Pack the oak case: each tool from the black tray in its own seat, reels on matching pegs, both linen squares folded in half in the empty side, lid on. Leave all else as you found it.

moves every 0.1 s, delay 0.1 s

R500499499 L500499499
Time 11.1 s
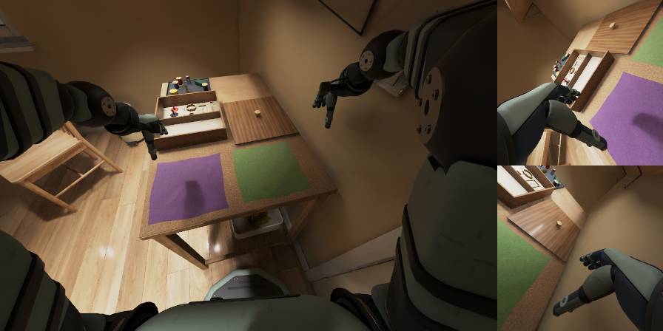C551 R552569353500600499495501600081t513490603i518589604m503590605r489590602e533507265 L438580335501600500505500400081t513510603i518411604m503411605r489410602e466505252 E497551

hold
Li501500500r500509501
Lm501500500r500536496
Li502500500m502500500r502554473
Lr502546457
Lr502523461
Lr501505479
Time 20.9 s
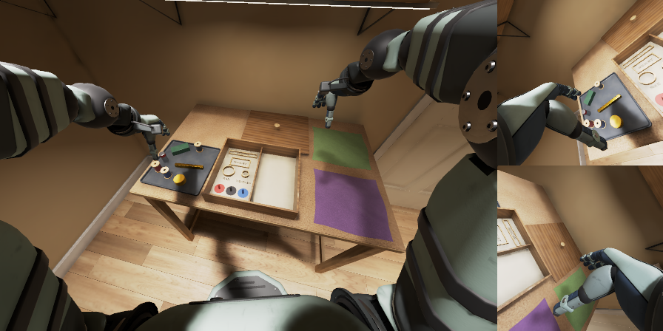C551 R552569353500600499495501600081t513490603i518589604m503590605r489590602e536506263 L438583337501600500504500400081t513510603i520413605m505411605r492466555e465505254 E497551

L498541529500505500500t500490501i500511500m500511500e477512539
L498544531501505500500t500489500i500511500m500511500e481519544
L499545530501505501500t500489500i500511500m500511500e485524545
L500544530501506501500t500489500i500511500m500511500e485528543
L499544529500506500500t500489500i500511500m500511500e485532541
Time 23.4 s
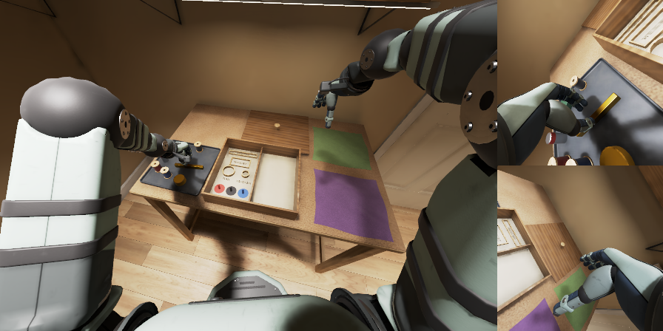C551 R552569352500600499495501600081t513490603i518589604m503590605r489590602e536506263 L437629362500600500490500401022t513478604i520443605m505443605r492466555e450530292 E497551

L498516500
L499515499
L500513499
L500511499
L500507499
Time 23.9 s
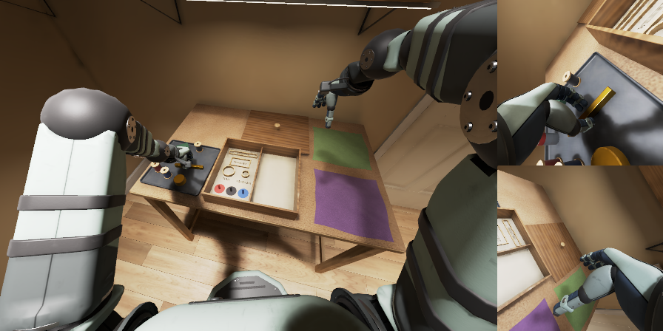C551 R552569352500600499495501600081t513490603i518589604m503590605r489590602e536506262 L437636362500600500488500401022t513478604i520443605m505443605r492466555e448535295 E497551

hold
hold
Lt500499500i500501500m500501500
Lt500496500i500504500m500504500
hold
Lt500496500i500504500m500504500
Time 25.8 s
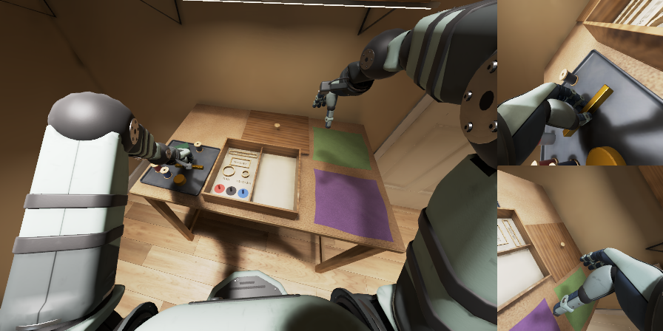C551 R552569352500600499495501600081t513490603i518589604m503590605r489590602e536506262 L437638362500600500488500401008t513467604i520447605m505447605r492466554e448536296 E497551

L500487499r500500498
L501474500r500500498
L501459499r500500498
L503449499
L513451503502501500500r500500498
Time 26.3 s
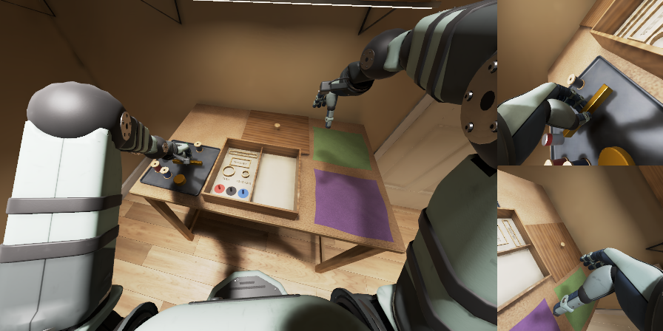C551 R552569352500600499495501600081t513490603i518589604m503590605r489590602e536505262 L437629362500600500488500401007t513467604i520447605m505447605r492466551e449530292 E497551

L527460508504502500500
L541478512506502500500
L550491515508502499500t501484493r500499498e517500498
L553499516508502499500e507503502
L551498516508503499500e503505504
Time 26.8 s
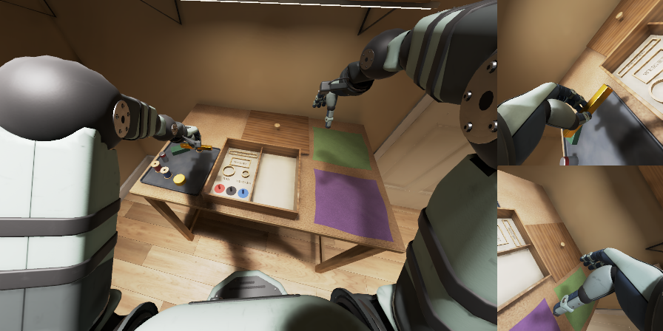C551 R552569352500600499495501600081t513490603i518589604m503590605r489590602e536506263 L453613367501600508485508401007t513467604i520447605m505448605r492466549e457523285 E497551

L551499515508503499500e505509507
L553499515508503499500r500499499e504512509
L554499515508503498500e503515512
L552501515508502498500e506519514
L543511512507502499500e507524517
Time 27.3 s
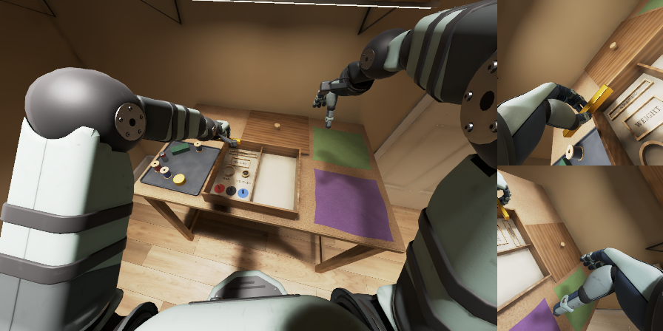C551 R552569352500600499495501600081t513490603i518589604m503590605r489590602e536506262 L480613376504598522481522404007t513467604i520447605m505448605r491465547e459527288 E497551

L532524508505502499500e503530520
L517535504e498533521
L505540501e498532518
L499535499
L499526498
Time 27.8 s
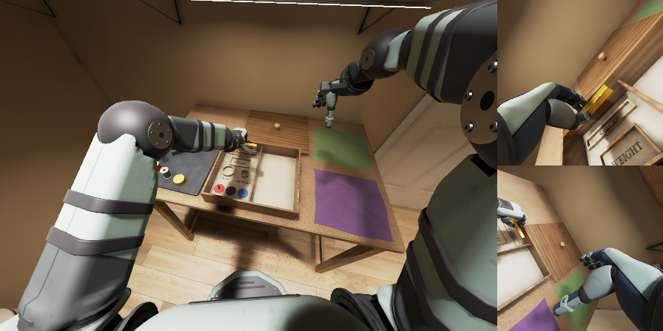C551 R552569352500600499495501600081t513490603i518589604m503590605r489590602e536505262 L494627381506596528480529406007t513467604i520447605m505448605r492464547e460541297 E497551

L500513498
L500504499
hold
hold
hold
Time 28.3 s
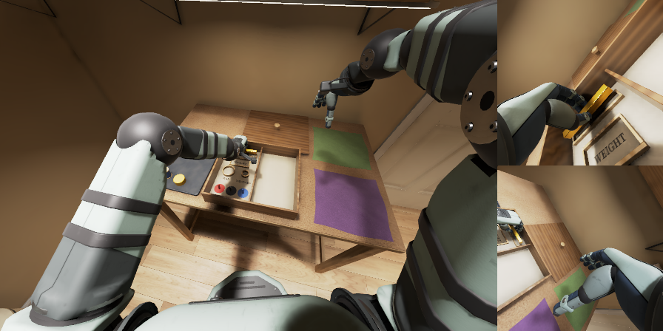C551 R552569352500600499495501600081t513490603i518589604m503590605r489590602e536506263 L494634381506595529480530407007t513467604i520448605m505448605r492464547e461546299 E497551

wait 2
L499500499500502500500
L499502498500504500500
L499503497499505500500
L499502498
L499503498
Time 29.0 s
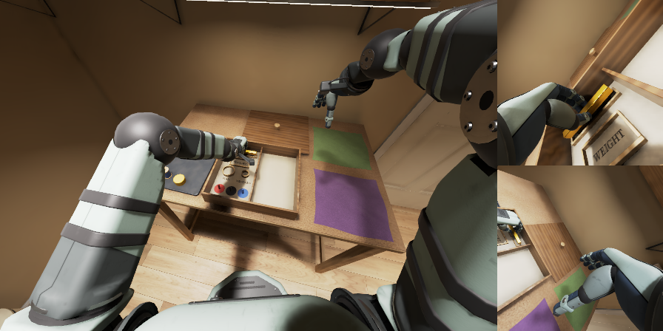C551 R552569352500600499495501600081t513490603i518589604m503590605r489590602e536506263 L494635380507595529475530408007t513467604i520448605m505448605r492464547e460546299 E497551

L500503499
L500503499
L500501498498500500500
L499501498497500500500
L499500499495500501500
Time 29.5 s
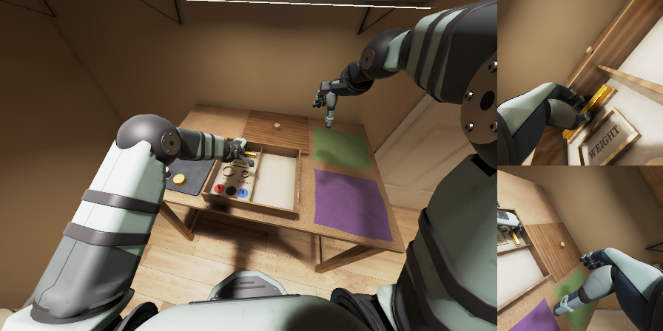C551 R552569352500600499495501600081t513490603i518589604m503590605r489590602e536505262 L494637380508596526475527407007t513467604i520448605m505448605r492464547e460547300 E497551

L500500499496501501500
hold
L500500499499500500500
Lt500484494i499509497r500499500
hold
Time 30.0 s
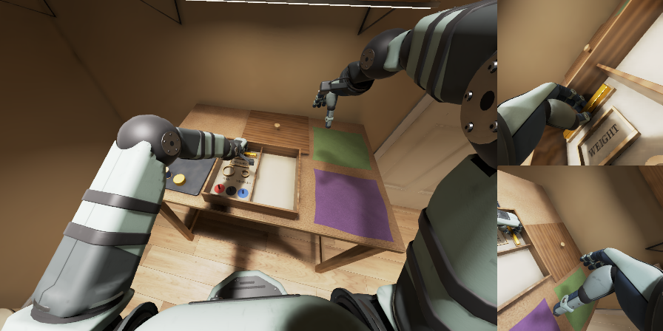C551 R552569352500600499495501600081t513490603i518589604m503590605r489590602e536506262 L494637380507597523475524406007t513467604i520447605m505448605r492464547e460547300 E497551

Lt500492497i499505498m500504498
L499500498t500500499i499500500m500501500r500501500
Lt500501500i500499500m500499500r500501500
hold
L499493498t500501500i500499500m500499500
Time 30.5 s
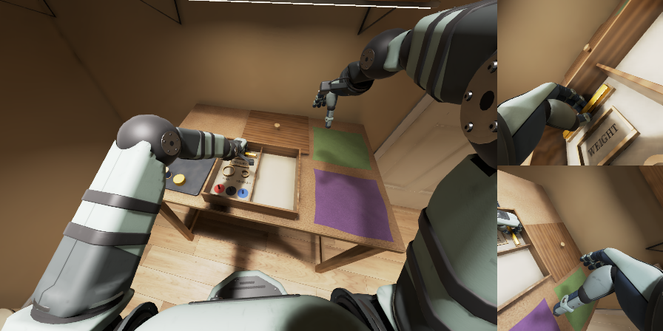C551 R552569352500600499495501600081t513490603i518589604m503590605r489590602e536505262 L494638379507597523475524406010t513469604i519446605m505447605r492464547e460547300 E497551

L499481497i500499500m500499500
L499467497
L498454496t500503500r500501503
L488454497499497500500t500507500i500497500m500497500r500501504
L472466500498492500500t500510500i500494500m501493500r500500506
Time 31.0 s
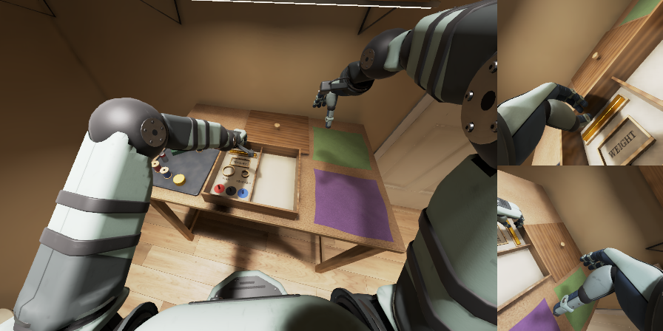C551 R552569352500600499495501600081t513490603i518589604m503590605r489590602e536505262 L493622379507597523475524406013t513471604i519445605m505446605r492465548e458538296 E497551

L457482504496488500500t500512500i500490500m501490500r500501505
R499500500 L448492506495485499500t500513500i501489500m501488500r500501504
L445498507494484499500t500513500i501488500m500488500r500501503
L444499506494484500500t500511500i500491500m500491500
L445499506495484500500i500495500m500496500
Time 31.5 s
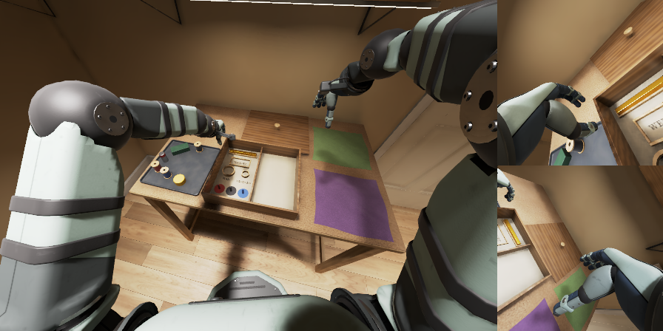C551 R552569352500600499495501600081t513490603i518589604m503590605r489590602e536506262 L469616381503599515498515401045t513488604i520431605m505431605r492466555e450531293 E497551

L445499506495483500500i500499500
L444499507495483500500
L444498507495484500500
L445499507495484500500
L446500506495484500500
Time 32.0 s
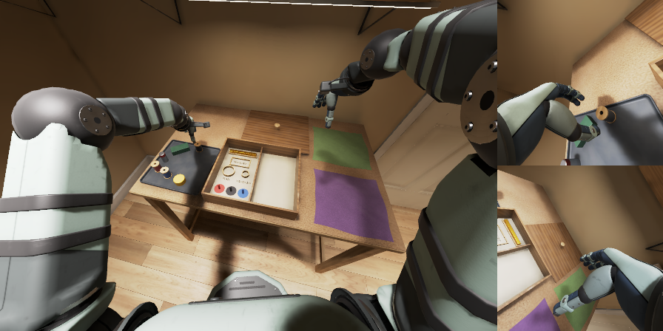C551 R552569352500600499495501600081t513490603i518589604m503590605r489590602e536505262 L440616385500600506527506404052t513493604i520428605m506429605r492466555e441534294 E497551

L452508505495486500500
L466522504497490500500
L482530502499495500500
L493529500500498500500
L499519499
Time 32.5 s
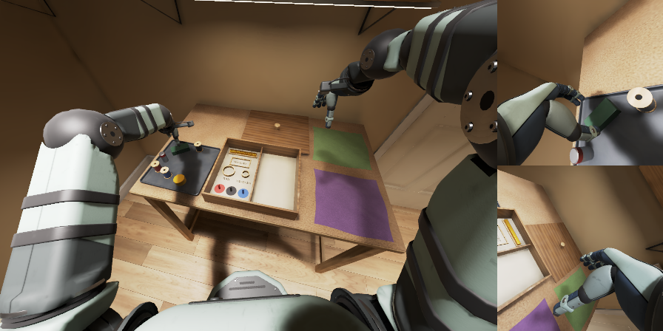C551 R552569352500600499495501600081t513490603i518589604m503590605r489590602e536505262 L421625387500600500545500411052t513493604i520428605m506429605r492466555e436544299 E497551

L501509498
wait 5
L500499499
hold
hold
L500507500
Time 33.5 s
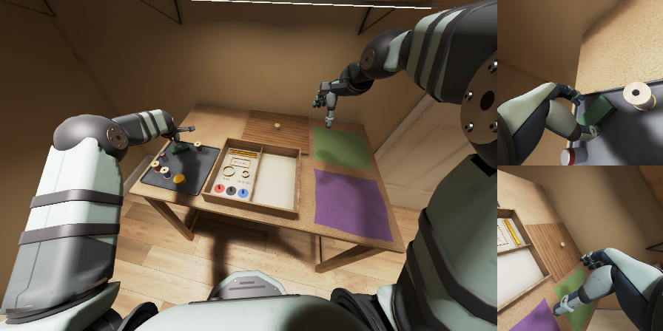C551 R552569352500600499495501600081t513490603i518589604m503590605r489590602e536505262 L421629387500600500545500411052t513493604i520428605m506429605r492466555e436548300 E497551

L499515501500499500500
L499519501
L500515500
L500509499
hold
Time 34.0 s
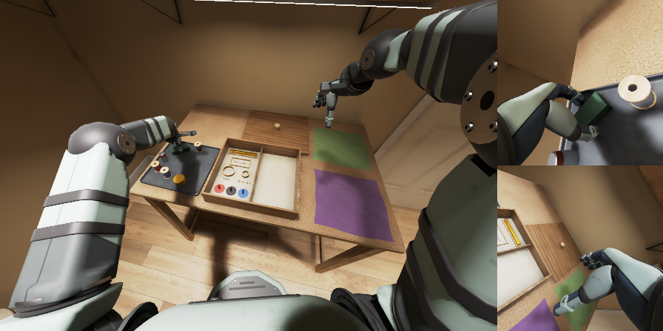C551 R552569352500600499495501600081t513490603i518589604m503590605r489590602e536505262 L420636388500600500546500411052t513493604i520428605m506429605r492466555e436553302 E497551

hold
Lt500496500i500502500m500502500
Lt500493500i500505500m500505500
Li500505500
Lt500495500i500505500m500505500
L501499498t500496500i500505500m500505500
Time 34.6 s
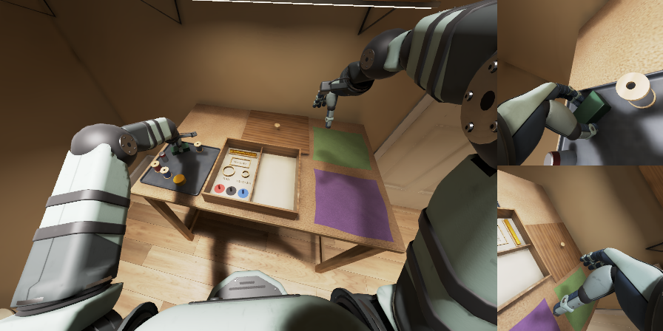C551 R552569352500600499495501600081t513490603i518589604m503590605r489590602e536505262 L420637388500600500546500411042t513487604i520432605m505433605r492466555e436554302 E497551

Li500505500m500505500
Lt500497500i500505500m500505500
Lt500497500i499500500m500499500
Lt500497501i500499500m500499500
Lt500496500i500503500m500503499
Lt501485496i499511498m499511497r500500498
Lt502473491i498517496m499517495
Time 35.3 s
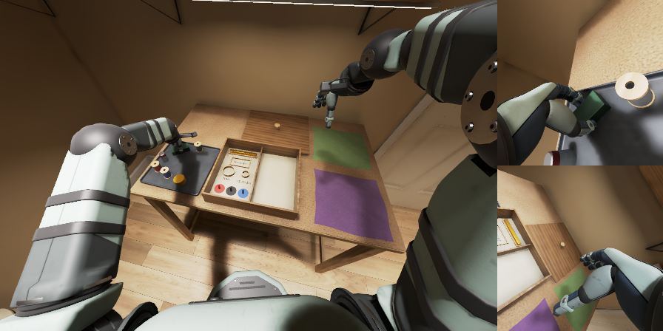C551 R552569352500600499495501600081t513490603i518589604m503590605r489590602e536505262 L420637388500600500546500411033t513482605i520437606m506436605r492466555e436553302 E497551

L500497499t503469488i498518495m499517494r500500497
L500487499t503468488i498518495m500517494
L500473498r500500498
L500455499r500500498
L503445497r500500498
L515446495500504501500
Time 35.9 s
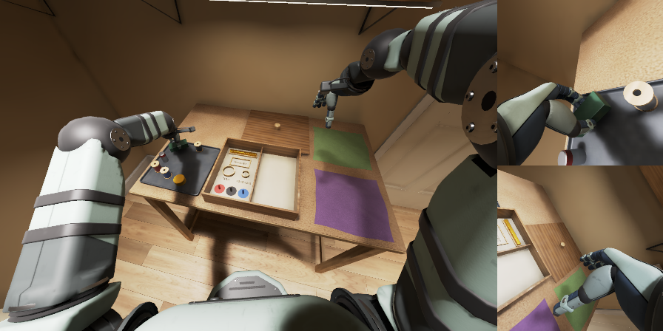C551 R552569352500600499495501600081t513490603i518589604m503590605r489590602e536505262 L421628387500600500546500411030t513482604i519439605m506439605r492466551e436547300 E497551

L529459490500508500500r500500498
L543476487500512500500
L550490485500514500500
L555497484499515500500t504468487r500499498
L554498483500515500500
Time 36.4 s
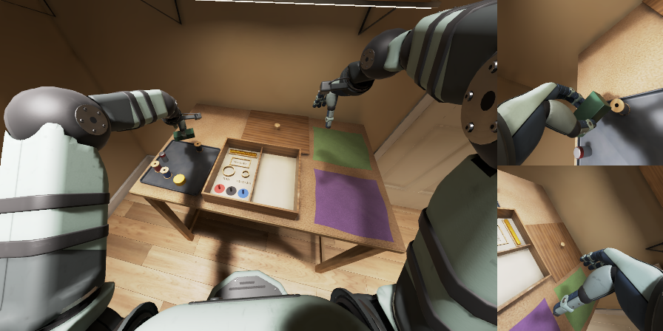C551 R552569352500600499495501600081t513490603i518589604m503590605r489590602e536505262 L437611383500600500531500405030t513482604i519439605m506439605r492466549e441533293 E497551

L555498483500515500500
L554498483500515500500
L554498484500515500500r500499500
L553498484500515500500
L554498484500515500500
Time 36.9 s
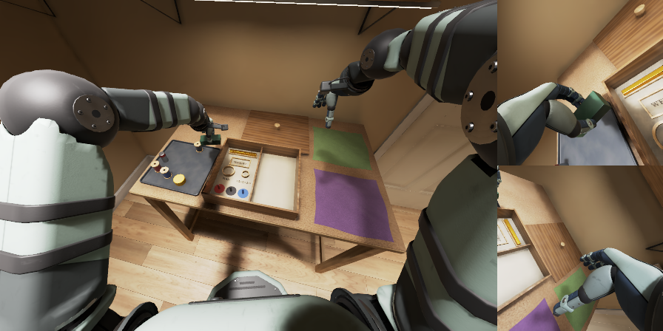C551 R552569352500600499495501600081t513490603i518589604m503590605r489590602e536505262 L466611375500600500504500400030t513481604i519439605m506439605r492465547e450527289 E497551

L553499484500515500500e516502500
L544510486500512500500e514508505
L533523489500509500500
L518535494499506499500
L506540498
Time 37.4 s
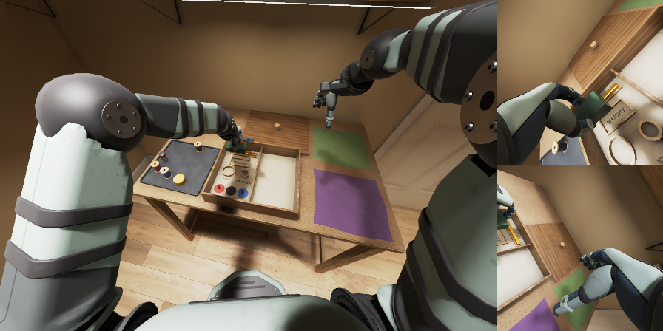C551 R552569352500600499495501600081t513490603i518589604m503590605r489590602e536506262 L490616368499600500481500402030t513481604i519439605m506439605r492464547e458529290 E497551

L499535499
L499526498501500500500
L499513499
hold
L499497499
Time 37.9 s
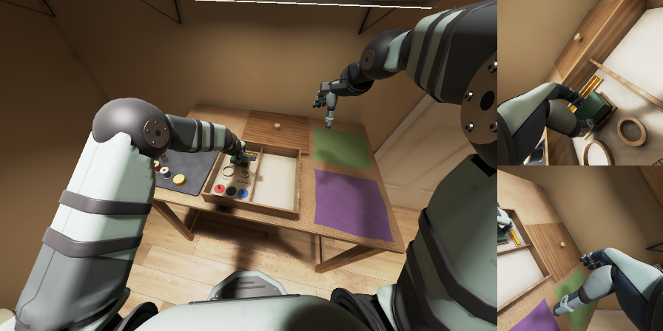C551 R552569352500600499495501600081t513490603i518589604m503590605r489590602e536505262 L492633368500600500479500402030t513481604i519439605m506439605r492464547e460538295 E497551

hold
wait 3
L500498499
L500500501500499500500
L499502501
L499503500
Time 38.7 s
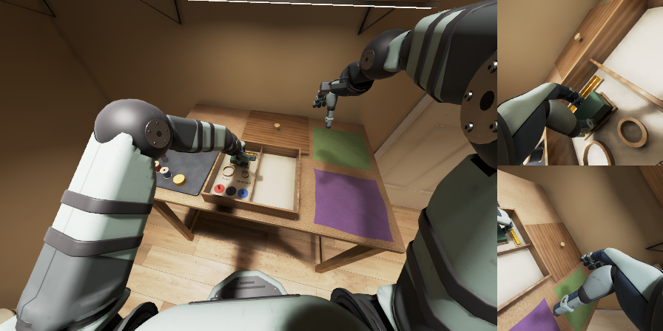C551 R552569352500600499495501600081t513490603i518589604m503590605r489590602e536505262 L492634368500600500479500402030t513481604i519439605m506439605r492464547e460539296 E497551

L500502499
L500503499
L500502499t502468487i499517496
hold
hold
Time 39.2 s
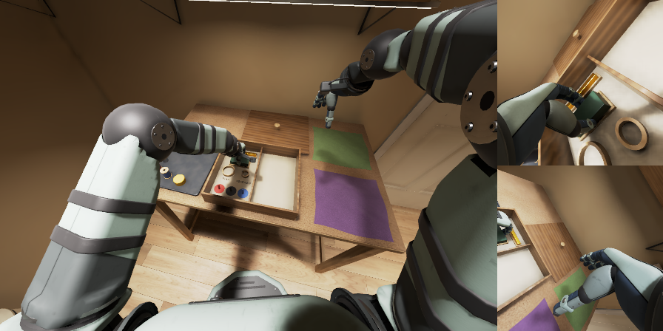C551 R552569352500600499495501600081t513490603i518589604m503590605r489590602e536505262 L492636369500600499479499402030t513481604i520439605m506439605r492464547e461541297 E497551

hold
L499499499t501483495i499509498m499509497
Lt501500500i499500500m500501500
Lt500501500i500499500m500499500
Li500499500
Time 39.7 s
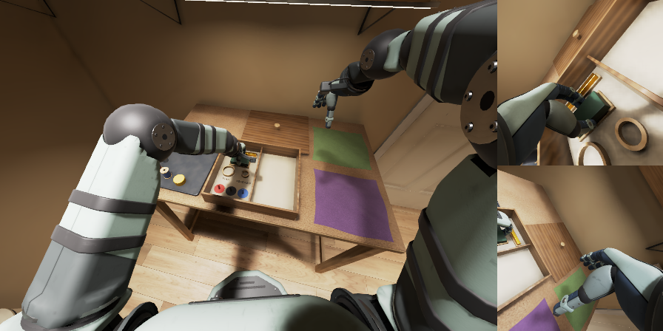C551 R552569352500600499495501600081t513490603i518589604m503590605r489590602e536505262 L492636369500600500479500402031t513482604i520439606m506438605r492464547e460541297 E497551

Li500499500m500499500
Lt500500499i500499500m500499500
Lt500504500i500495500m500495500
Lt500508500i500494500m500493500r500501504
Lt500506500i500495500m499495500
Lt500502500i500499500m499499500r500501505
